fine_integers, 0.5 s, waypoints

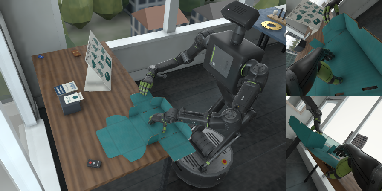R 449 -252 30, 51 52 -69, 48 49 73, 70, tips 16 4 125, 21 89 126, 4 89 126, -13 89 122, -28 91 108. L 508 34 16, 7 0 -100, -16 99 -1, 77, tips 16 -1 124, 20 -94 125, 4 -91 125, -12 -92 121, -28 -94 108. Base. Camera 1064 842 1134, -36 -66 -66, -89 45 3
44859,-25230,3010,10003,24431,10545,7018,1649,371,12467,2115,8885,12554,431,8893,12557,-1251,8940,12186,-2759,9122,10822,50813,3407,1647,-2525,30648,-14,7693,1578,-50,12381,1968,-9378,12516,395,-9108,12486,-1245,-9209,12141,-2785,-9376,10757,0,0,0

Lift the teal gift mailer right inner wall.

45342,-22881,10730,8750,25215,10871,6918,1432,468,12465,2112,8899,12554,437,8878,12554,-1249,8878,12181,-2754,9136,10817,50359,3692,282,-2403,30723,329,7341,1539,-325,12445,2057,-9103,12559,404,-9116,12545,-1243,-9139,12146,-2767,-9356,10743,4,1,4
